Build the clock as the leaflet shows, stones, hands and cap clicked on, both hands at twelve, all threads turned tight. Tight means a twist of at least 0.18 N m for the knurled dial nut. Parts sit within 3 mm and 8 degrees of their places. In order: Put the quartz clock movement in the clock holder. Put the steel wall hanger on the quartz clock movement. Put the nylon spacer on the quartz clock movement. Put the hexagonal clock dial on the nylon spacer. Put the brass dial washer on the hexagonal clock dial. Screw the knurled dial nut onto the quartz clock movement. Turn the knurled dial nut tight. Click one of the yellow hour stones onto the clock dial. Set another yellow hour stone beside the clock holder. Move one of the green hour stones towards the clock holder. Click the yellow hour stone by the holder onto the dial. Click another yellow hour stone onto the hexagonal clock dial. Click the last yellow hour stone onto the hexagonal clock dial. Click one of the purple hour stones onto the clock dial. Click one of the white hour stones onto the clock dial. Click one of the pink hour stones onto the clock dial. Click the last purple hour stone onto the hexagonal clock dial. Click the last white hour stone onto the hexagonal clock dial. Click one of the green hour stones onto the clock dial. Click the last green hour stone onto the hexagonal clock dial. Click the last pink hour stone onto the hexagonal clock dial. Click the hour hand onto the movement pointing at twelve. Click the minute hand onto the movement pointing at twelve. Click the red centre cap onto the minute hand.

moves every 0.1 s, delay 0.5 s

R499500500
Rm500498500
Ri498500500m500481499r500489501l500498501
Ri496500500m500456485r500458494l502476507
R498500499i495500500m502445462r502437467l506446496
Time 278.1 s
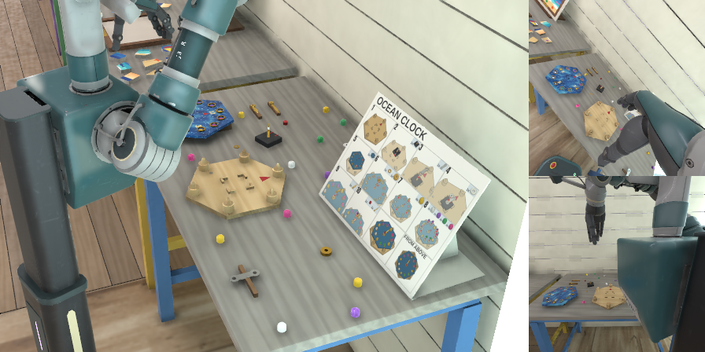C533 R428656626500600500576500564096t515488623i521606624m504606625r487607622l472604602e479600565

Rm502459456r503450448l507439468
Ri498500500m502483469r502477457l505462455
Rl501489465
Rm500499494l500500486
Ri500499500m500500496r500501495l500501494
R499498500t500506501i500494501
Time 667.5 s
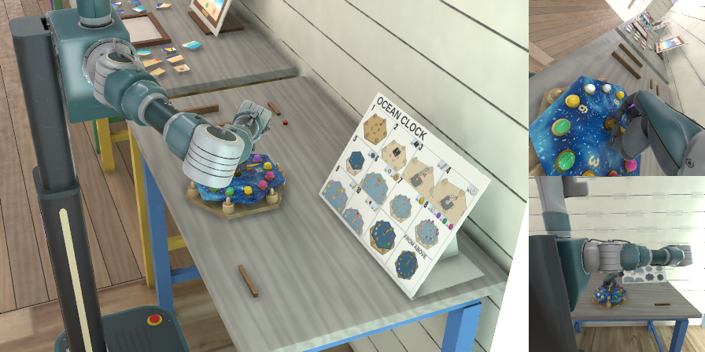C533 R479747638505600502465500594002t517534606i519557608m507545563r490543556l478541551e473676539

R499503500r500499502
Rt501504498i501495497
Ri501494497r499500500
Rt501505497i501493496m500500499r499501499
Rl501500499
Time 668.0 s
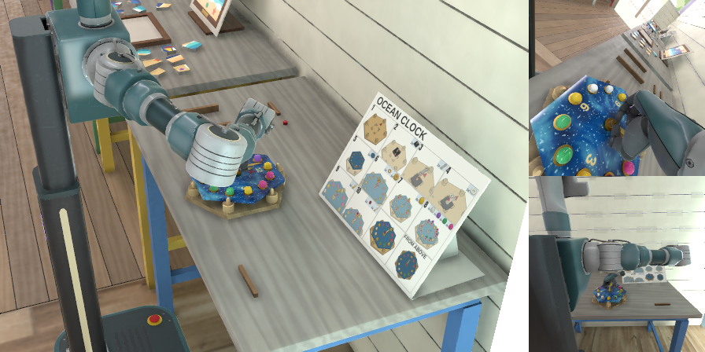C533 R479747638505600503457499590002t517534607i519557608m507545563r490543556l478541551e474677539

Rt501506497i502492496r500501499
Rm500500499
hold
Rr500500499
R498501500
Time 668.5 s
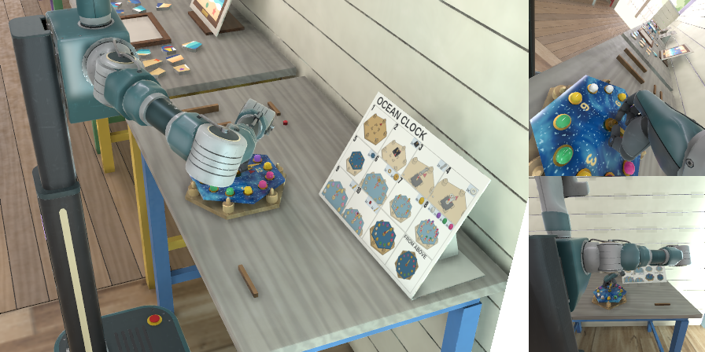C533 R479747638505600503457499590002t517534606i518557608m507545564r490543557l478541552e474677540

R498500500
R499499500
R499498500
hold
R498498500
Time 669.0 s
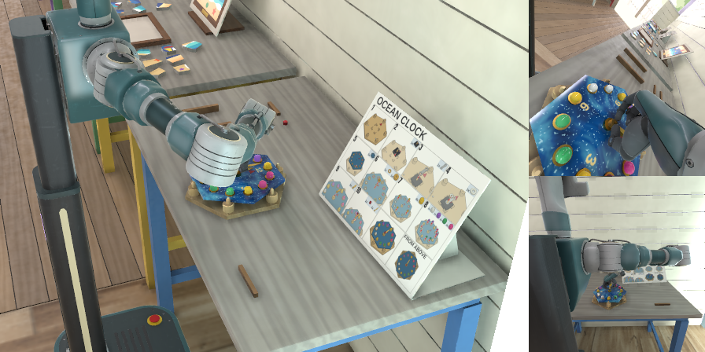C533 R479747638505600503457499590002t518534606i520557608m507545563r490543556l478541551e474677540

hold
hold
hold
hold
Rt500503498i500496498
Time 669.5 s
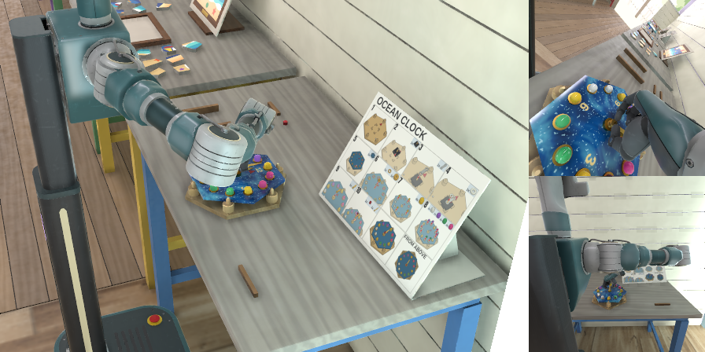C533 R479746638505600503456499590002t518534607i520557609m507545563r490543556l478541551e474677540

R499500500t501500500i500499500
Rt500499500i500501500
Rt500498500i500502500
Rt500497500i500503500
Rt500496500i500503500
Rt500493501i499508499m500499504r500499504l500500502
Rt500496500m500499506l500499503
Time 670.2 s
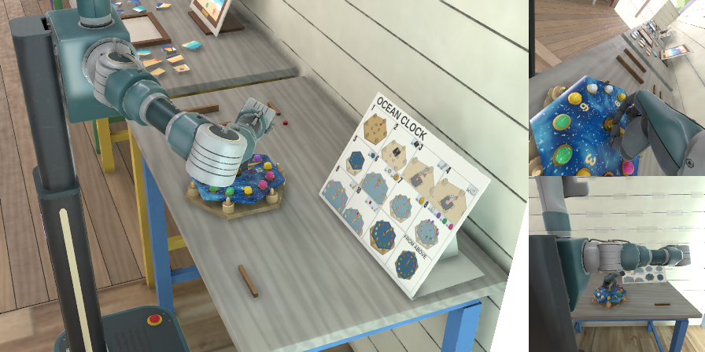C533 R479746638505600503457499590002t518534607i520557609m507545563r490543556l478541551e474676539

Rt500499500i498505500m500500506r500498507l501498506
Ri499501500m500500506l500498505
Ri499500500m500500505r500501503l500500503
Rm500499504r500500502l500500502
Rr500500502
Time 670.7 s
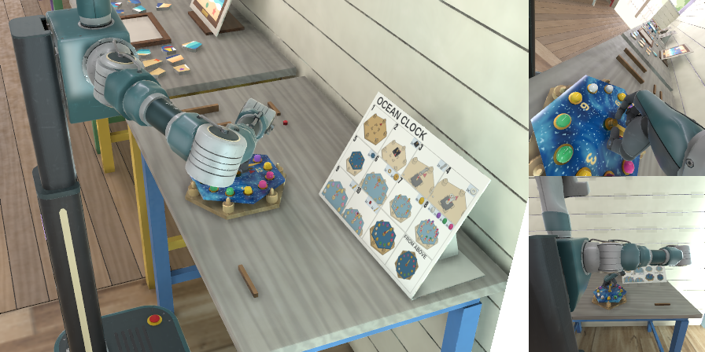C533 R479746638505600503457500590012t517527607i519564608m507544565r490542558l478541552e474676539

Rr500499502
R498500501499503501500l500500501
R498501501498508504500
R498501501498509505500
R498502501
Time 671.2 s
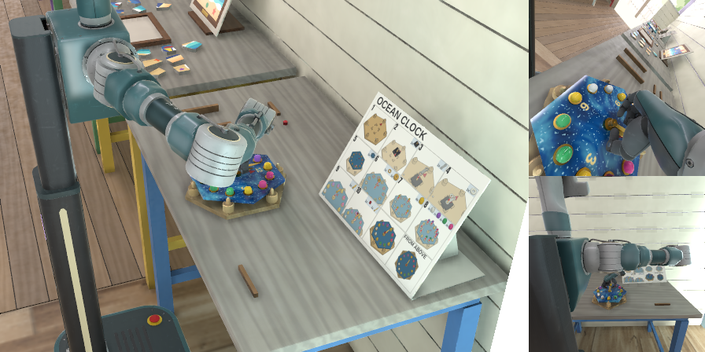C533 R479746638505600503457499590013t518527607i518567608m507543574r490541565l478539558e474676539

R497502500
hold
hold
R499499501
hold
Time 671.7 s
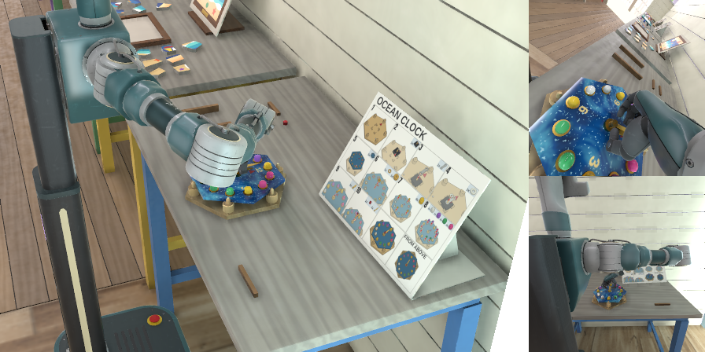C533 R479747638500600500465500594012t518527607i518567608m507543574r490541566l478539559e474677540

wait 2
R499500501500501500500t500505500i500495500
hold
R499500500i501495500
Ri501495500
Rt500497500i501495500
Ri500495500
Ri500495500
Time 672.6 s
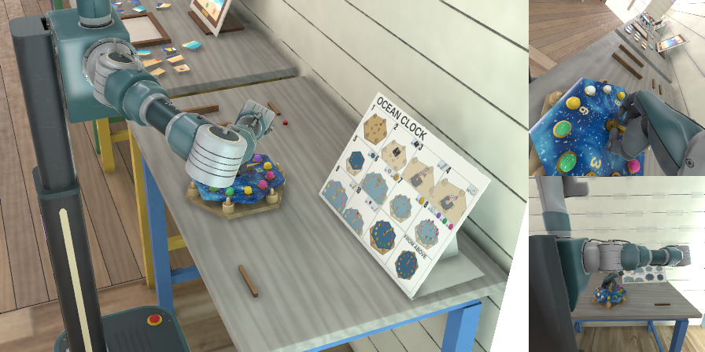C533 R479747638500600500466499594009t518530607i518564608m507543574r490541566l478539559e474677539

Rt500501499i500499499
Rt500504498i500497497m500500499r500500499l501500499
Rt500506498i501496497m500500497r500500497l501500497
R499499500499501500500t501506498i501495497
R499499501500503500500m500500497r500500497
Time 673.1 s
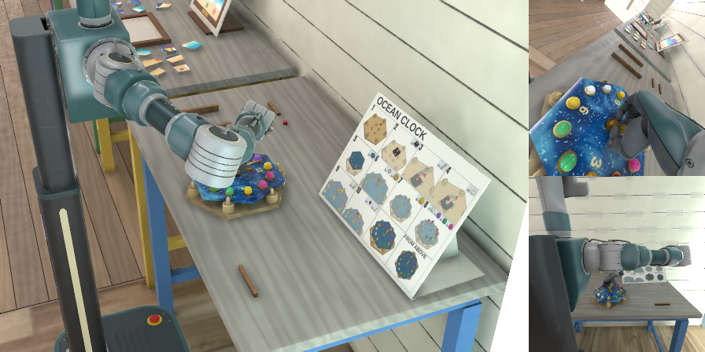C533 R479747638500600500466499594006t517529607i518557608m507543574r490541566l478539559e474677539

R499501501i501494497m500500497r500500497l501501498
R498503501500501500500m500500497l501501498
Rt500504498i502493497m500500497r500500497l500500498
Rm500500497l500500498
Rm500500497r500501497l500500498
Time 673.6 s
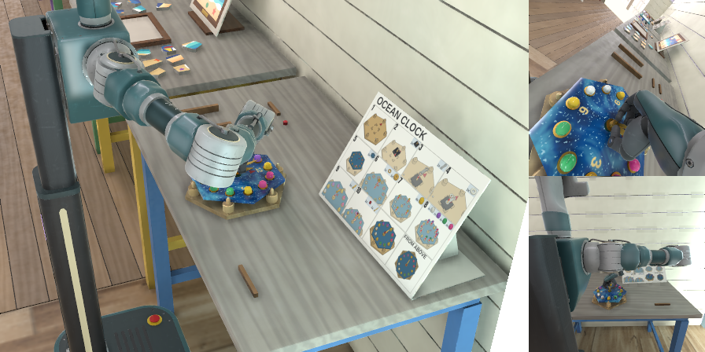C533 R479747638500600500467500594002t518533606i519557608m507543571r490540563l479539556e474677539

Rm500500497l500501498
hold
Ri500493496m500501498r500501498l500501499
hold
hold
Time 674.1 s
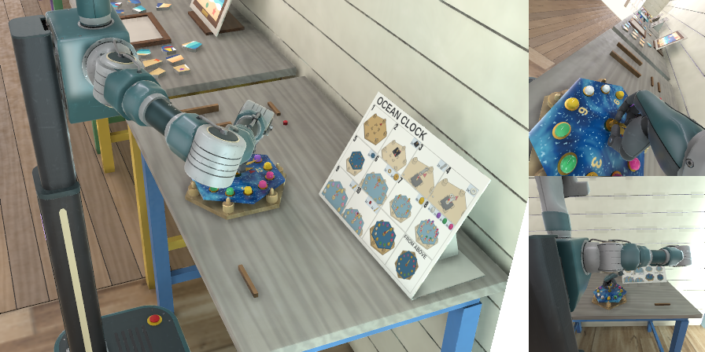C533 R479747638500600500468500595001t518534606i520557608m507543566r490540559l479540553e474677539

R498501501
R499499501500501500500
R499499501500506500500
R499499500500512500500
R498499500500516499500
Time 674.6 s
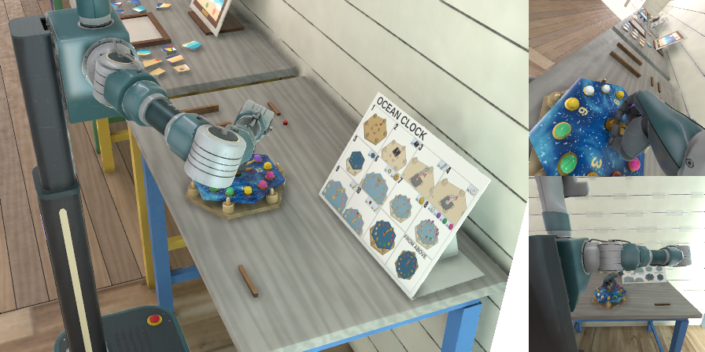C533 R479747638500600500468500595002t518534606i519557608m507544563r490542556l478541551e474677539

R498499500500517499500
R499499500500517500500
R499500501500516500500
R499500501500510500500
hold
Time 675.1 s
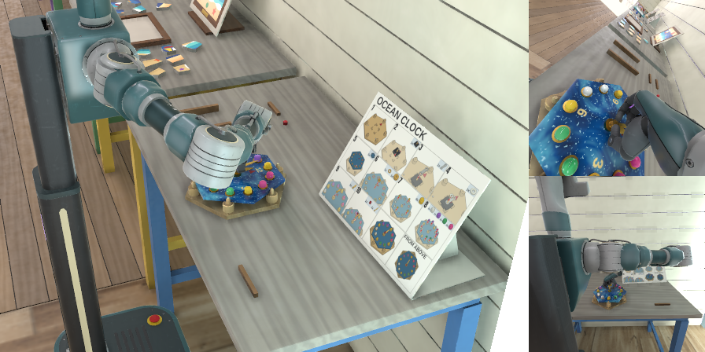C533 R479747637500600500478500598002t518534606i519557608m507544563r490542556l478541551e472676537

R499501501
R498503501
R498503500
hold
hold
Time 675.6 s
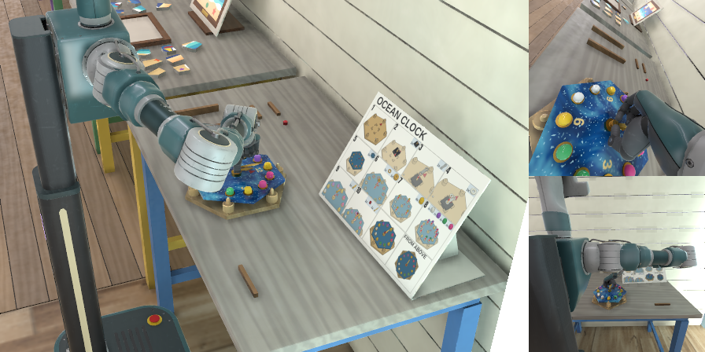C533 R479747637500600500502500600002t518534606i519557608m507544563r490542556l478541551e469677536

hold
hold
R499501501
R499499501500499500500
R499499501500493500500e502496501
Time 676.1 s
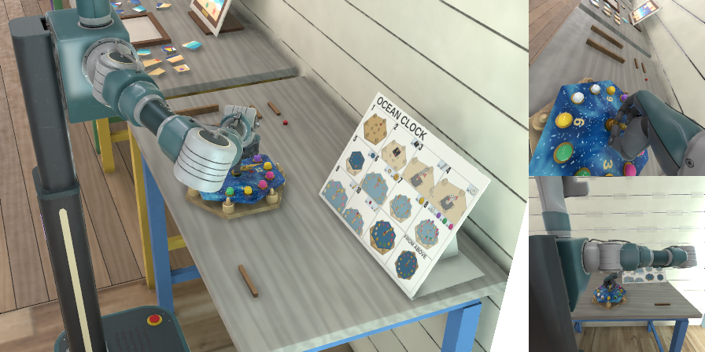C533 R479747637500600500502500600002t518534606i519557608m507544563r490542556l478541551e469677536

R499499501500487500500
R499499501500489500500
hold
R498502501500499499500
R498504501
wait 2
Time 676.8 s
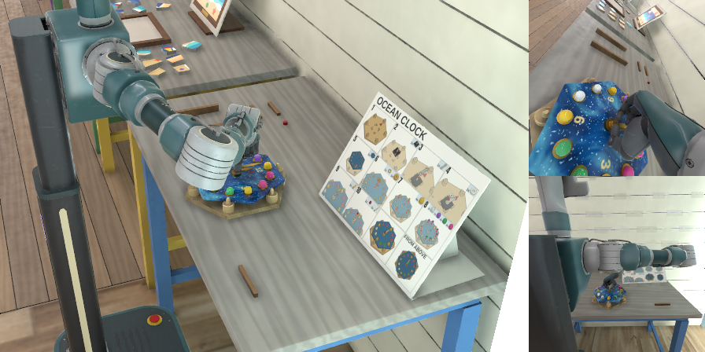C533 R479747638500600500491500600002t518534606i519557608m507544563r490542556l478541551e471676537

hold
hold
hold
R499501500
R499499500
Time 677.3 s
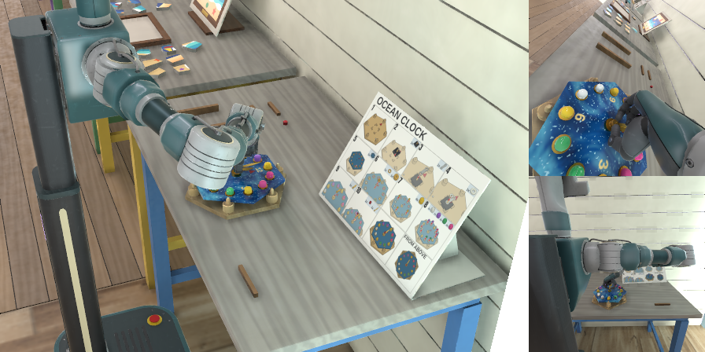C533 R479747638500600500489500599002t518534606i519557608m507544563r490542556l478541551e471676537

R499499501500503500500
R499499501500506500500
R499499501500506500500
hold
R498501501
R498503500
R498503500
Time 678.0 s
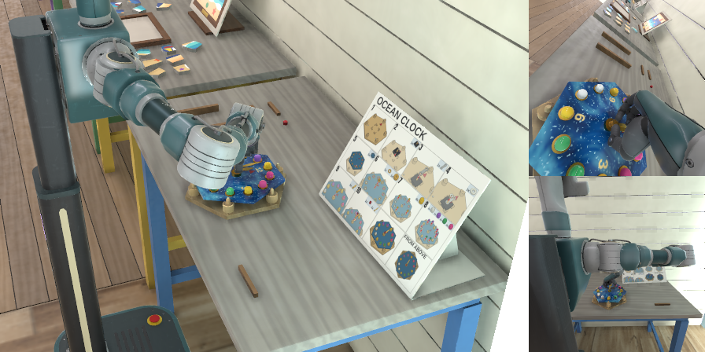C533 R479747638500600500491500600002t518534606i519557608m507544563r490542556l478541551e470676536

hold
hold
hold
hold
R499505501
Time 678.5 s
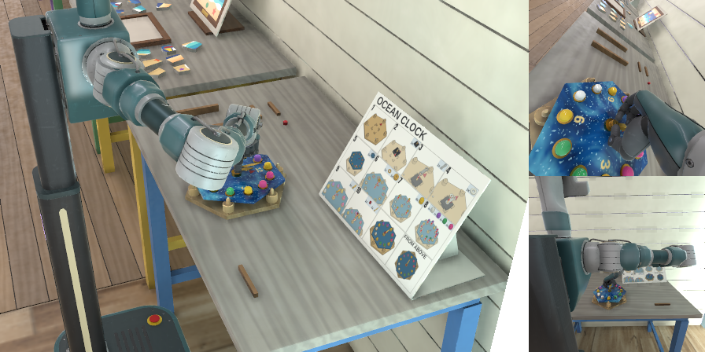C533 R479747638500600500495500600002t518534606i519557608m507544563r490542556l478541551e470676536

R499507500
R499508500
R498509500
R498509501
hold
hold
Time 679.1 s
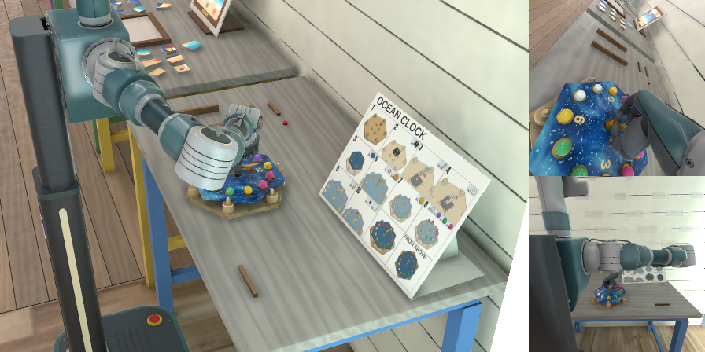C533 R479747637500600501495499600002t518534605i519557607m507544563r490542556l478541551e470676536

hold
hold
R499504501
R499501501
R499499501
R499498501
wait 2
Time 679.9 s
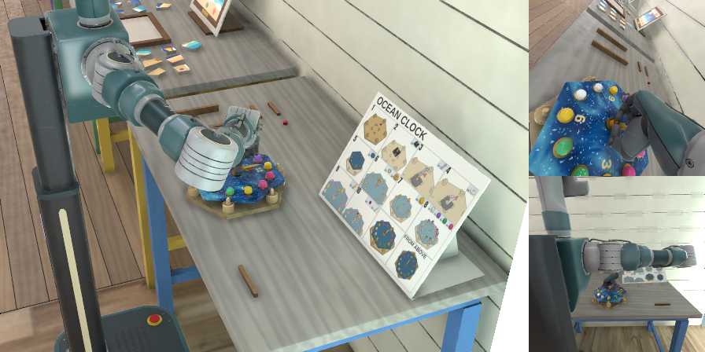C533 R479748637501600501495499600002t518534605i519558607m507544563r490542556l478541551e470676536

hold
hold
hold
Rt500502499i501496499
R499499501500501500500t500499500i500499500
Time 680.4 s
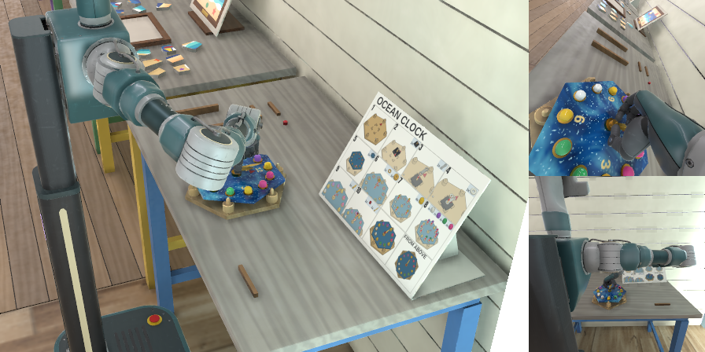C533 R479747637500600500495500600002t518534606i519557608m507544563r490542556l478541551e470676536

Ri500501500
R499498501500500500500t500498500i500502500
R499489503500499500500t500497500i500503500
R501481509t500495501i499507500m500500502r500499502l500499502
R508486527t499491500i498511499m500500506r500499504
R515498545t498491501i498511499m500498507l500498505e541504538
R520505556t499495500m500499507r500499506l500499503
R521506557m499500505
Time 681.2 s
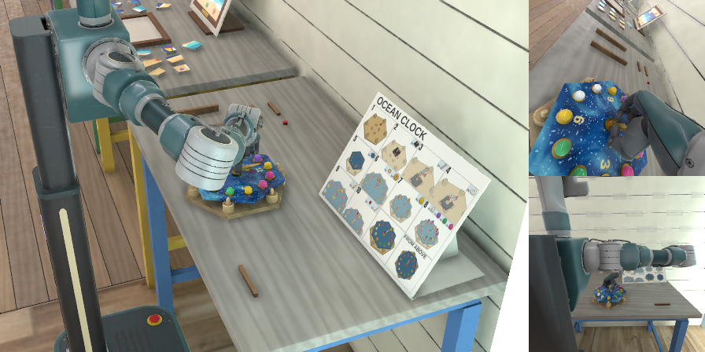C533 R479746638500600500496500600005t518532606i519559608m507544563r490542556l478541551e470676536

R519505556r500500504l501500502
R519505555m500501502r500500502
R519505555r500500502
R520506555m500500501l500500502e521507553
R520505555e517506553
